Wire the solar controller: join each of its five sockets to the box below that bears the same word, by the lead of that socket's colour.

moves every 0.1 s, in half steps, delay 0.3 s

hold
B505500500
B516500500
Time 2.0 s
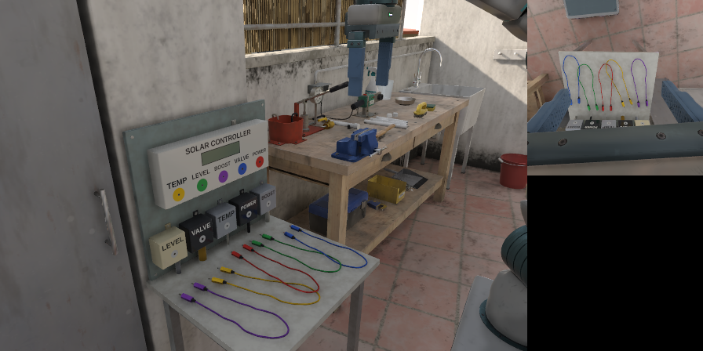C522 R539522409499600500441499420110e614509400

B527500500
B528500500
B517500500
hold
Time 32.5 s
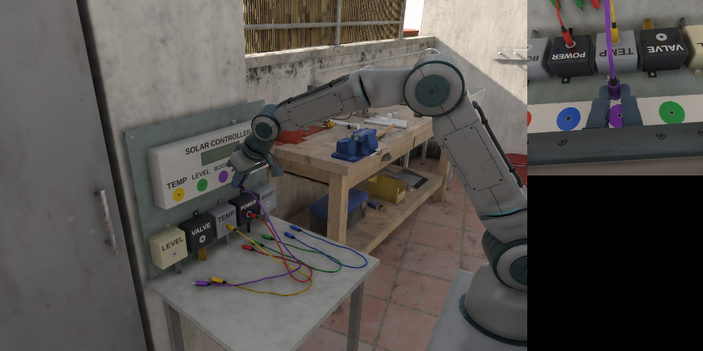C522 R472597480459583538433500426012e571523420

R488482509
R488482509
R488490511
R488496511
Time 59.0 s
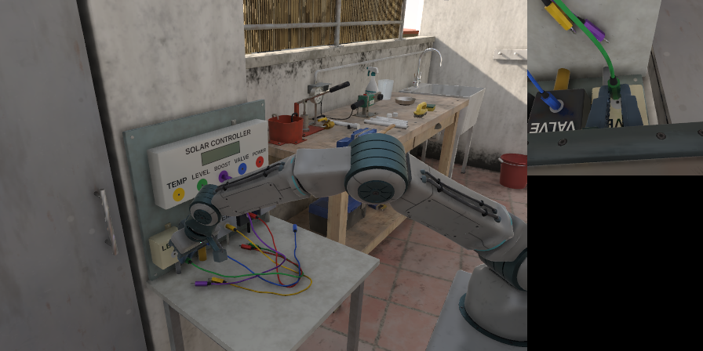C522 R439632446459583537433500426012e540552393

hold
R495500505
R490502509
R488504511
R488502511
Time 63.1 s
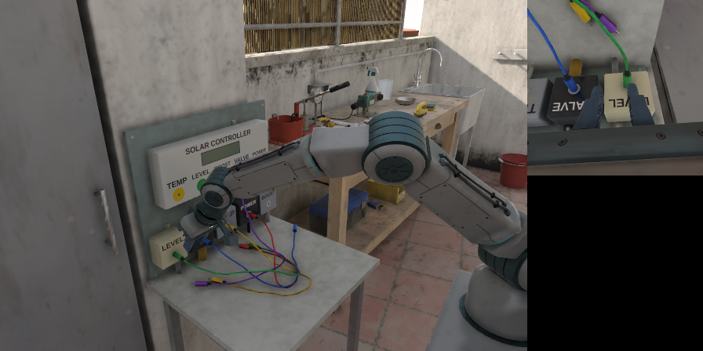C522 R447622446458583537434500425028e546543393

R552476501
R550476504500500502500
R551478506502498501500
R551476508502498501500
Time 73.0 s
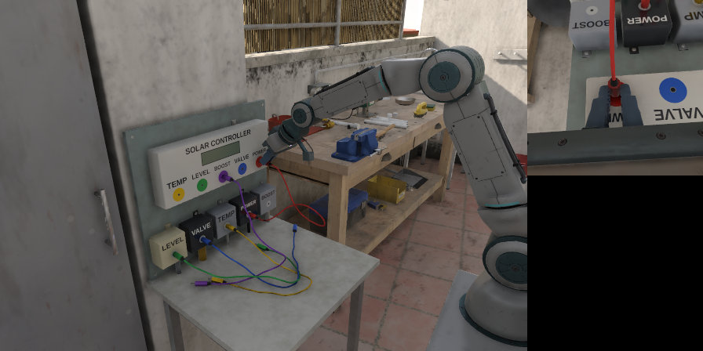C522 R491592514449573546433500425013e584520433

R481498521
hold
hold
hold
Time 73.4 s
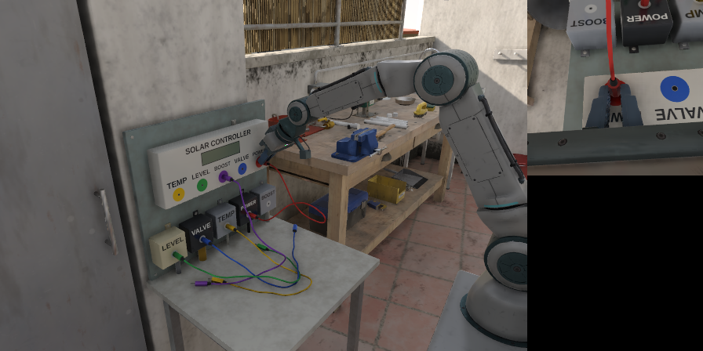C522 R490592515451575544433500425013e582522435

R489498513
R496498507
R500498502
R506498499
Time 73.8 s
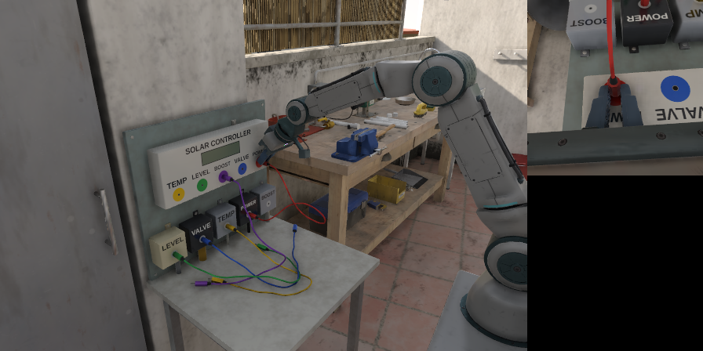C522 R490592515451575544433500425012e582522435

R506498499
hold
R506496499500502500500
hold
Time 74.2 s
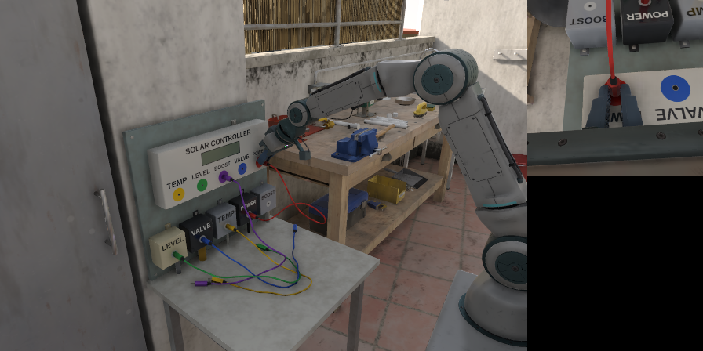C522 R490592515450573545433500425012e583521434

hold
R504496501500500500516
R502496501
hold
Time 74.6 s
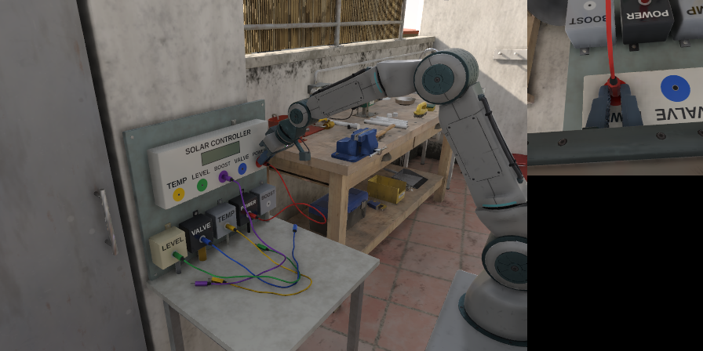C522 R490592515449573546433500426012e583521434

hold
hold
hold
hold
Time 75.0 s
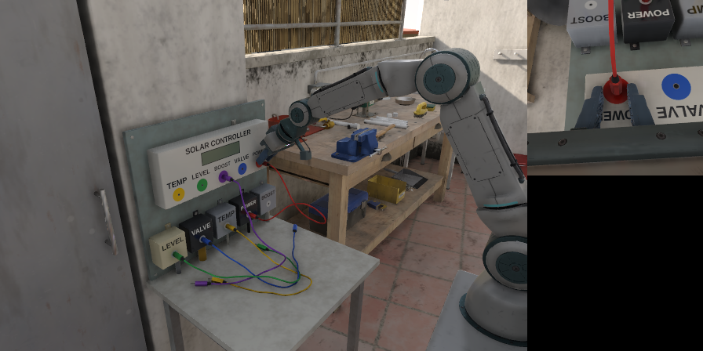C522 R490592515449573546433500426028e583521434

hold
R509486494
R517472485
R525462475
R528468470
R529480466500500498500
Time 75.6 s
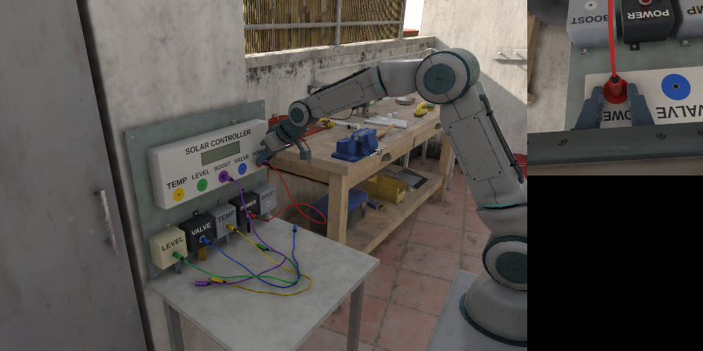C522 R490591515449573546433500426028e584520433

R528496462498500499500
R525510459497498497500
R523518459497498497500
R521524460497498497500
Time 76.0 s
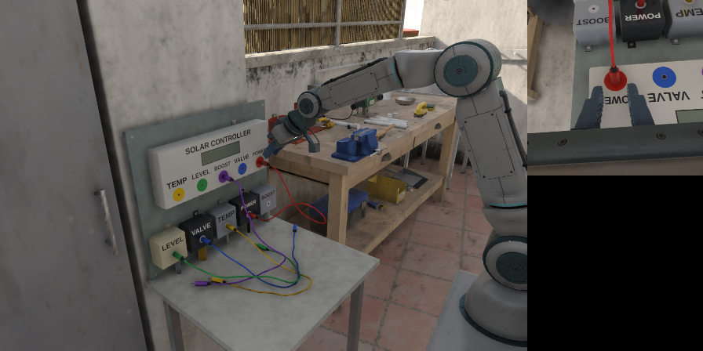C522 R495585510449573546433500426028e590516427

R519528460497498497500
R517532463
R515536463497498497500
R513538464497498497500
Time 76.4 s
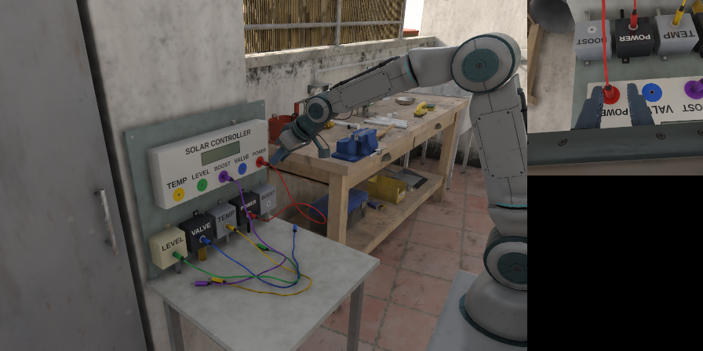C522 R501588500450575544434500425028e595513422

R510540465497498497500
R508542467497498497500
R509544469497498497500
R505546472497498497500
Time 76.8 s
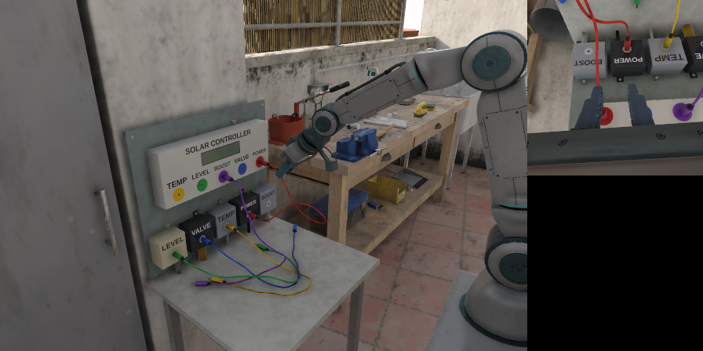C522 R504595492451576542435500424028e597512419

R504546474
R500548477498498499500
R498550478497498497500
R496550483497498497500
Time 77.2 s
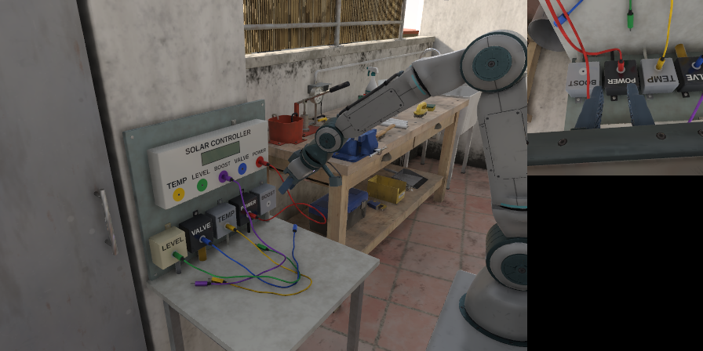C522 R506604486452578540436500423028e595513418

R494552483
R491552488498498499500
R488552493497498497500
R484552500
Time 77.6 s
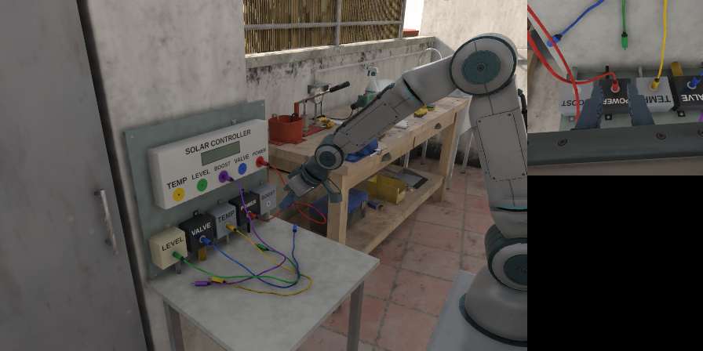C522 R506615481453580538437500422028e591514419

R482550501
R479548505500498498500
R476546510
R470548520
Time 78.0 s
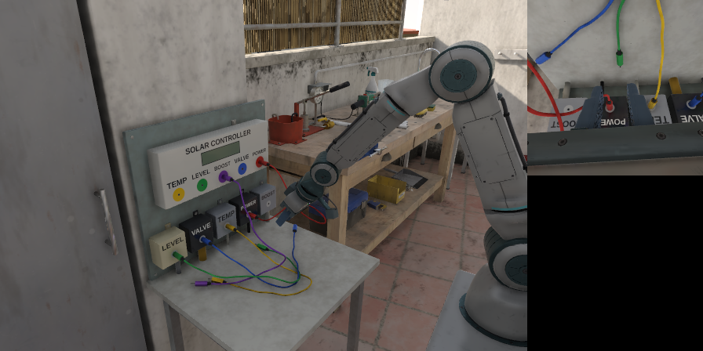C522 R503626480454581536438500422028e582518421

R465550523498500500500
R469542522
R478530520
R488514509
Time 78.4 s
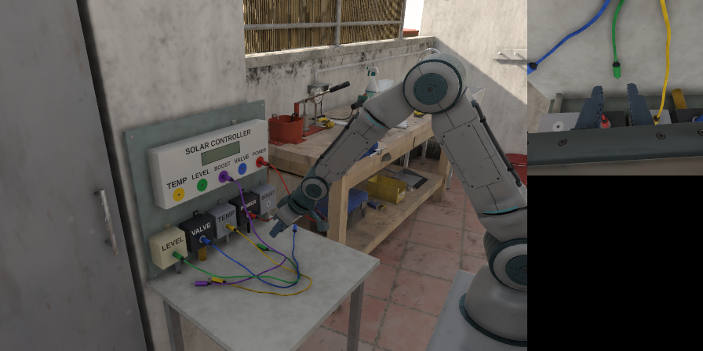C522 R499635481455582536438500421028e572523426

hold
hold
R500498500
R498500500
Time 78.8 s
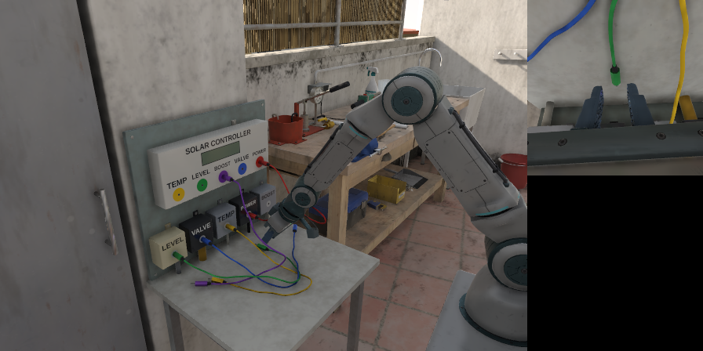C522 R493644485455582535438500421028e566529431

R493510506
R488522509
R485530512
R483530513
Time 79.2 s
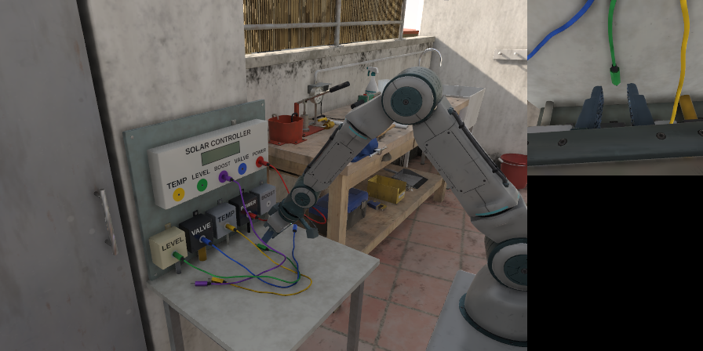C522 R492643486455582535438500421028e566529431

R485528512
R486526512
R491514506
hold
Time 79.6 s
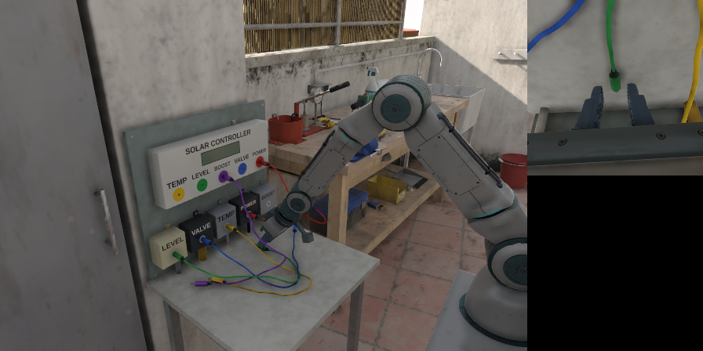C522 R490648488455582535438500421028e562533433

R500498500
R500500500500500500472
hold
hold
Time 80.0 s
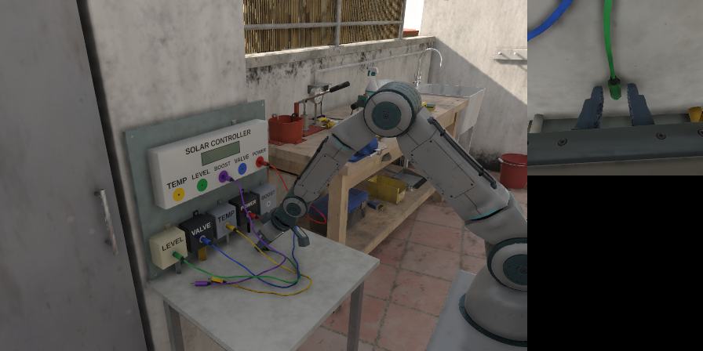C522 R487652489455582535438500421028e559536435

hold
hold
hold
hold
hold
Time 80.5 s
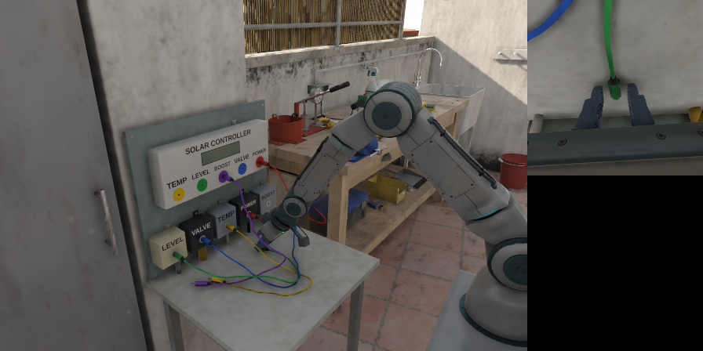C522 R487652489455582535438500421027e559536435

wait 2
R507482494
R513462486
R523436476
R527420468
R529416466
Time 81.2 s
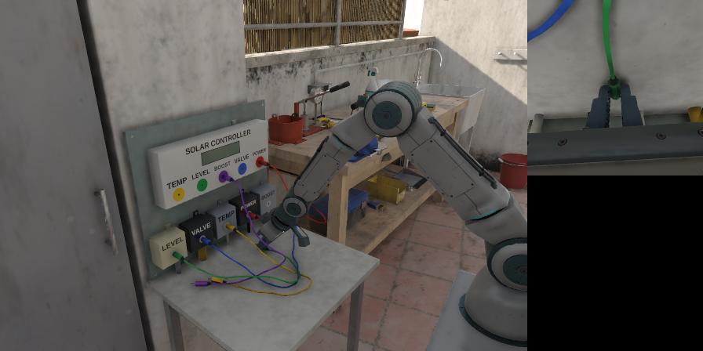C522 R488651489455582535438500421012e560536435

R525422469
R518436475
R515446478
R514444474
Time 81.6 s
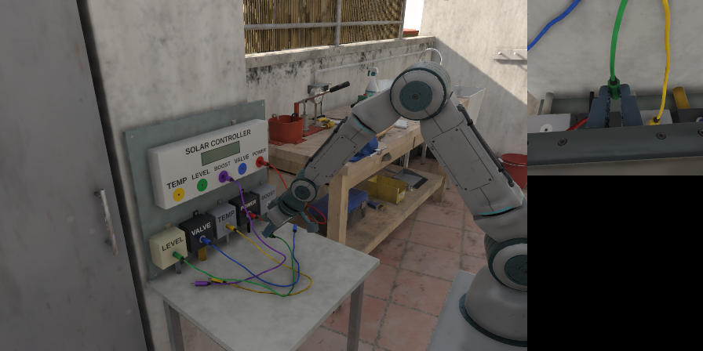C522 R493636483454582535438500421012e571525427

R513436470
R512438472500502500500
R506446476
R504446476500502498500
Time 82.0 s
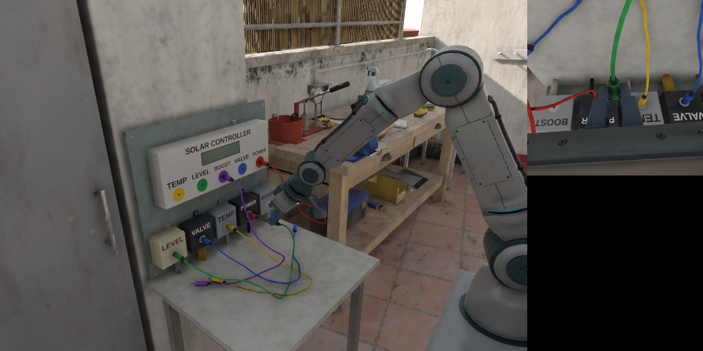C522 R496624478454582535438499421012e581518421

R503442472
R501442471
R499446471
R496450474500502500500
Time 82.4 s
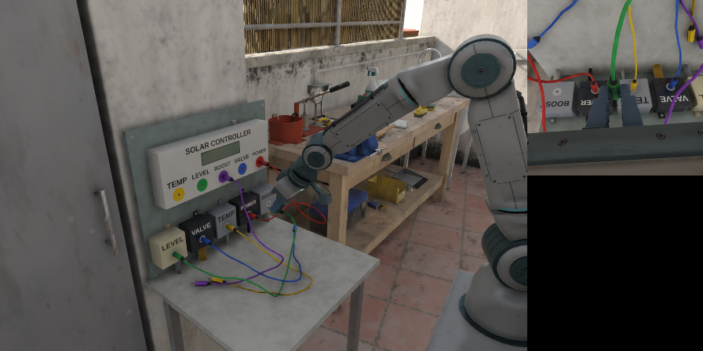C522 R498610472455582535438500422012e589514415

R492452475
R487454472500502498500
R482454471500502498500
R477458473500502500500
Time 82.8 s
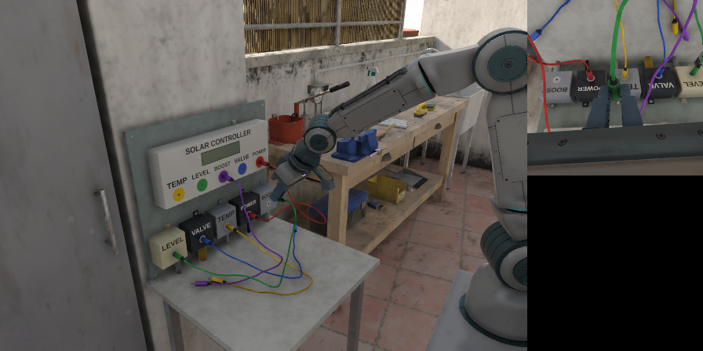C522 R498598465456582536437500422012e596512411

R472462478500502500500
R464468480500502500500
R459474484500504500500
R452484489
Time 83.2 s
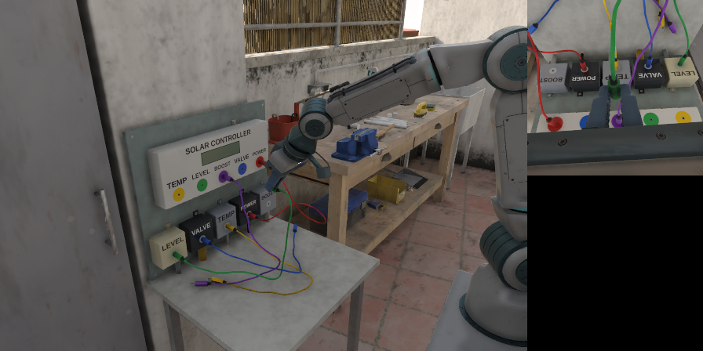C522 R495589460457583536436500423012e598511409

R449492494500502500500
R449502501
R448508507500502500500
R450514515
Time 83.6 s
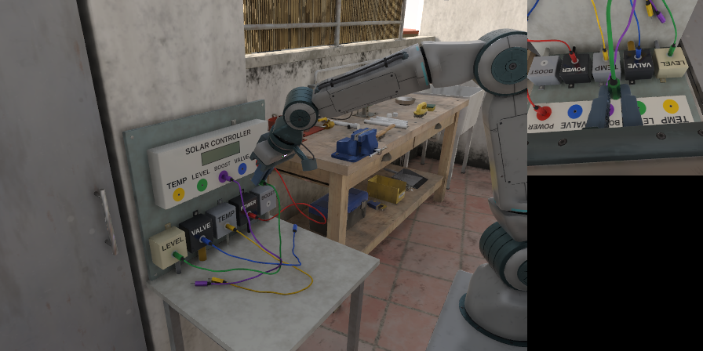C522 R486583456458583537434500425012e592512409

R451518519
R453522520
R454526522
R452532531500502500500
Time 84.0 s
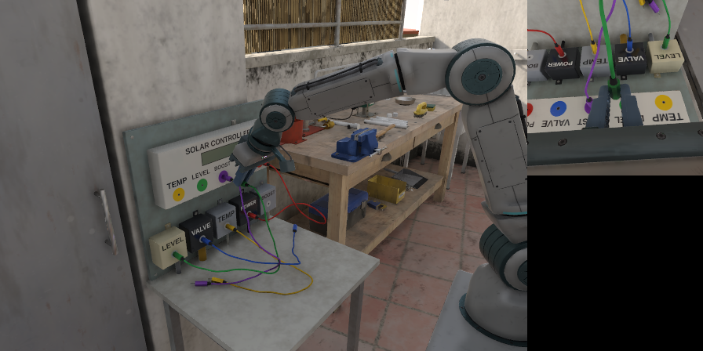C522 R477584457459583537433500426012e582516410

R451536535
R456534532
R469524524
R485510512
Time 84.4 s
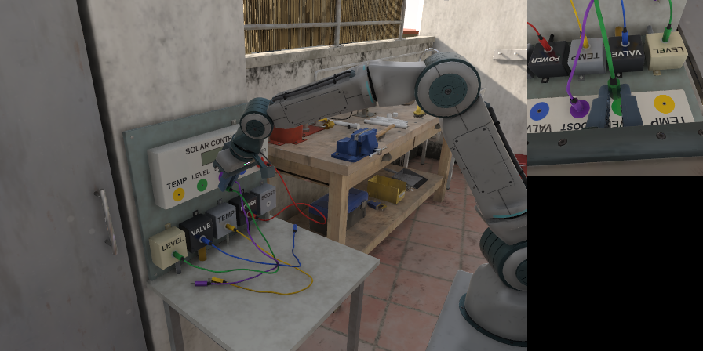C522 R465590462459583537433500426012e571522413

hold
hold
hold
R497492503
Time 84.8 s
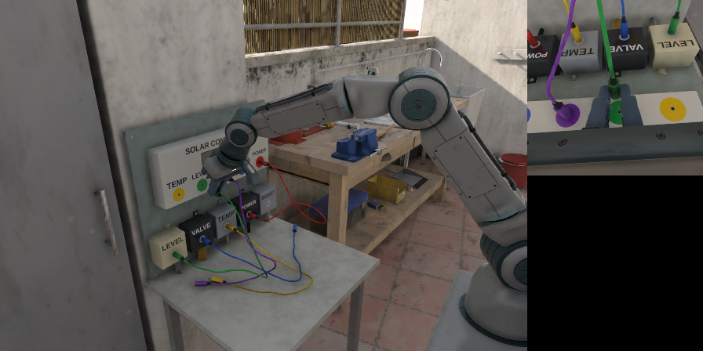C522 R458596467459583538433500426012e563528416

R491484504
R487484507
R488490509
R490494509
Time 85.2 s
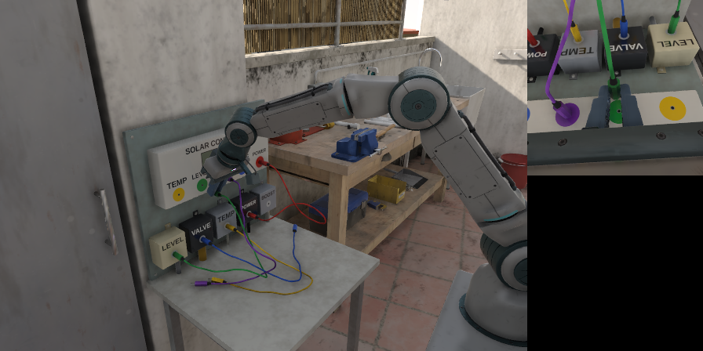C522 R458595467459583538433500426012e563528416

R490498509
R486500512
R485500514
R484498517
